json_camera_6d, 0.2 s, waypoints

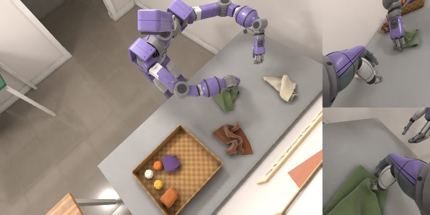R 490 -144 1399, 14 48 87, 63 -72 29, 36, tips 14 22 124, 21 72 125, 4 72 125, -13 73 122. L 633 -327 1340, 20 49 85, 1 -86 50, 41, tips 15 -19 124, 21 -75 125, 4 -75 125, -13 -75 121. Base. Camera 1311, -19 -41 -89
{"right": {"position": [0.490, -0.144, 1.399], "rotation": [-0.763, -0.505, 0.403, 0.631, -0.718, 0.293], "gripper": 0.036, "thumb": [0.014, 0.022, 0.124], "index": [0.021, 0.072, 0.125], "middle": [0.004, 0.072, 0.125], "ring": [-0.013, 0.073, 0.122]}, "left": {"position": [0.633, -0.327, 1.340], "rotation": [-0.980, 0.092, 0.174, 0.008, -0.864, 0.503], "gripper": 0.041, "thumb": [0.015, -0.019, 0.124], "index": [0.021, -0.075, 0.125], "middle": [0.004, -0.075, 0.125], "ring": [-0.013, -0.075, 0.121]}, "base": [0.000, 0.000, 0.000]}

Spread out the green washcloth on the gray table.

{"right": {"position": [0.490, -0.144, 1.398], "rotation": [-0.763, -0.506, 0.401, 0.630, -0.720, 0.290], "gripper": 0.036, "thumb": [0.015, 0.021, 0.124], "index": [0.021, 0.072, 0.125], "middle": [0.004, 0.072, 0.125], "ring": [-0.013, 0.073, 0.122]}, "left": {"position": [0.633, -0.327, 1.340], "rotation": [-0.980, 0.092, 0.174, 0.008, -0.864, 0.503], "gripper": 0.041, "thumb": [0.015, -0.019, 0.124], "index": [0.021, -0.075, 0.125], "middle": [0.004, -0.075, 0.125], "ring": [-0.013, -0.075, 0.121]}, "base": [0.000, 0.000, 0.000]}
